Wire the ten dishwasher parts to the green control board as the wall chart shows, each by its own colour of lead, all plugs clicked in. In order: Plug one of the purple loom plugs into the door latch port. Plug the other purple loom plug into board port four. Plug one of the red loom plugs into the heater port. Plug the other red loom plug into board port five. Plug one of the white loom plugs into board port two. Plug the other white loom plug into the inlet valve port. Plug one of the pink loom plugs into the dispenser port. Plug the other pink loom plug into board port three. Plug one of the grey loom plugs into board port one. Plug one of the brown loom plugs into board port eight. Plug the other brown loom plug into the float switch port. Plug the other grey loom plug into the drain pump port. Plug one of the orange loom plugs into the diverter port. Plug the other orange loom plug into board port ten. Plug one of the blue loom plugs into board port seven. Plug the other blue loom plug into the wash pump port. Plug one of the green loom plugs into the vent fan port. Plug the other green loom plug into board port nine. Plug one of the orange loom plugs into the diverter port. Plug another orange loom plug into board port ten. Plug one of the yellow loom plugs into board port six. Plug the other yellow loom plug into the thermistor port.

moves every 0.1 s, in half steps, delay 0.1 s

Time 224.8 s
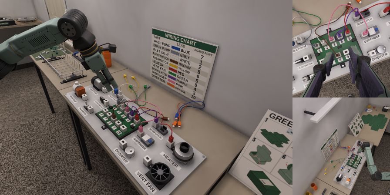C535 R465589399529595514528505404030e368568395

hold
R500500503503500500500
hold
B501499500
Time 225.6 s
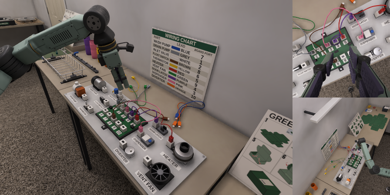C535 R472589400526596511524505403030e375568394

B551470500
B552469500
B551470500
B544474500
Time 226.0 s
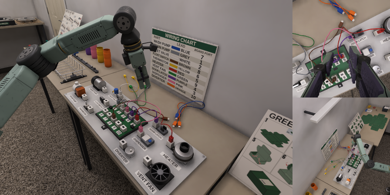C535 R498589405525596511524505403030e404568400

B535479500
B522487500
hold
hold
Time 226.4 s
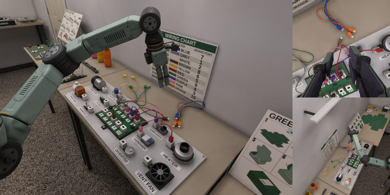C535 R513590408525596511524505403030e415568402

hold
hold
hold
hold
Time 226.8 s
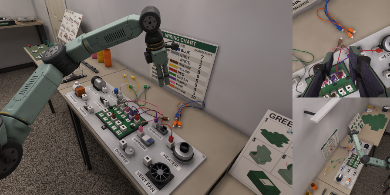C535 R513589408525596511524505403030e415568402

hold
R527524503492508512500
R553550504485516524500
R553576504481522528500
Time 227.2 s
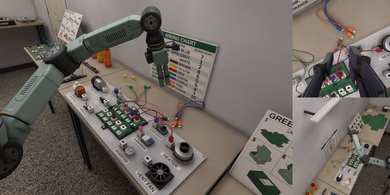C535 R516592408521598507520502402030e424570399

R534588503479522527500
R520598504482520521500
R519598503485522517500
R513566501493548508500
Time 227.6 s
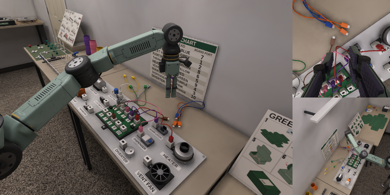C535 R522607409505600492508492401030e437578395

R506526500498580496500
R500500500502598489500
R499498502503600487500
R500500500503600487500
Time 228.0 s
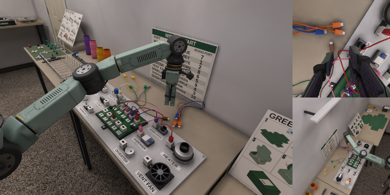C535 R524616409500599489461489409030e441582394

R500500500503602487500
R500498500503602487500
R502500501502594489500
R502500501501560493500
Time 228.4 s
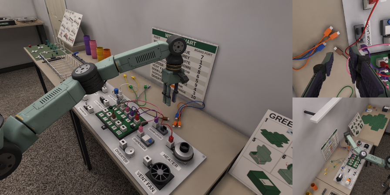C535 R524616409501600491410497457030e440583395

R500500500
hold
hold
hold
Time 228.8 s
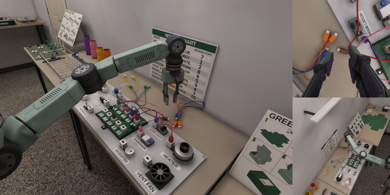C535 R524616410502600491402500482030e439583395

hold
hold
R498500499
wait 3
R500500500499460504500
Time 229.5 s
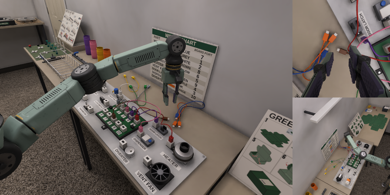C535 R524616409502600491402500482030e439583396

R500500500498418509500
R500500500498396509500
R500500500498394509500
R500500500498396509500
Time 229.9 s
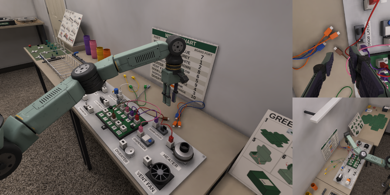C535 R524616409502600491426495433030e439582396

R500500500498398509500
R500500500496394510500
R499500502496396510500
R502500501496394510500
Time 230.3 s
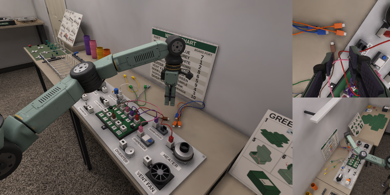C535 R524616409502600491480491402030e438582396

R500500500499396510500
R500500500499396510500
R500500500498396509500
R500500500498396509500
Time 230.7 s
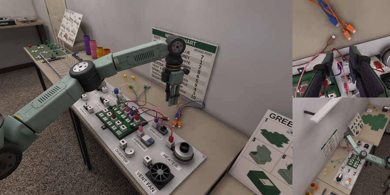C535 R524616409502600491561492421030e438580395

R500500500498396509500
R500500500498394511500
R500500500496396510500
R500500500498394509500
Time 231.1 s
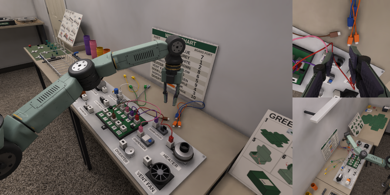C535 R524616409502600491596495473030e438579395

R499500502498396509500e499500502
R500498500498396509500
R501500498496394510500
R500500500499396510500
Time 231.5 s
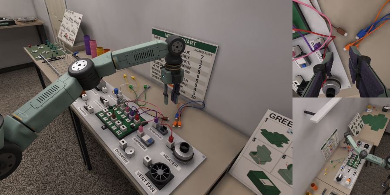C535 R524616409502600492584503554030e437578395

R502500504498404506500
R513500528495430493500
R525502551496460478500
R531506565495476469500
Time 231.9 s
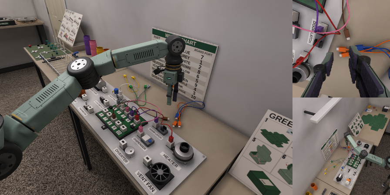C535 R525616411506599492543505590030e437577395

R531508562495482469500
R519504538497490479500
R510502516
hold
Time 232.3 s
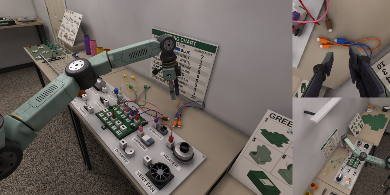C535 R530617423525596491531501595030e432580399

hold
B498500500
B490500500
B475500500
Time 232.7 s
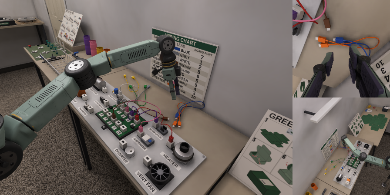C535 R530617423526596491531501595030e431581399

R497496497 B461500500
B454500500
B461500500
B476500500
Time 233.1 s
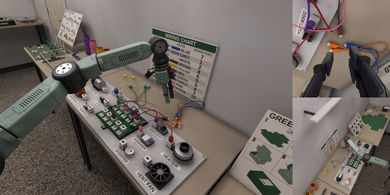C535 R520617414526596491531500595030e422581391

hold
hold
hold
hold
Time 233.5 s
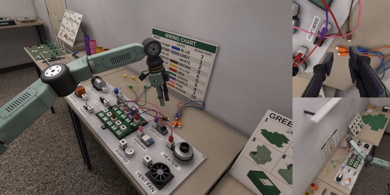C535 R516617410526596491531500595030e417581386

hold
hold
R502504504500498497500
R507524517498492487500
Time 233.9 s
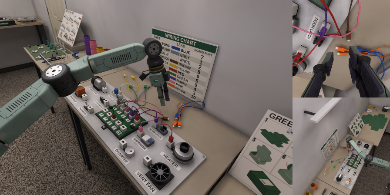C535 R516617410526596491531500595030e417581387

R512550529494486476500
R512574529493484472500
R507582519494486473500
R502558507
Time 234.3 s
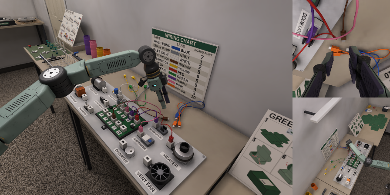C535 R518626415539592491523500597030e410587393

hold
R500502500
hold
hold
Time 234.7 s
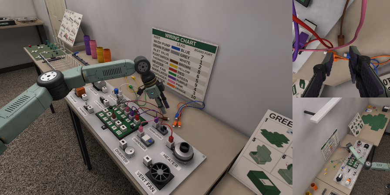C535 R518633415546589491520499598030e404592396

hold
R502500501
hold
R502502501
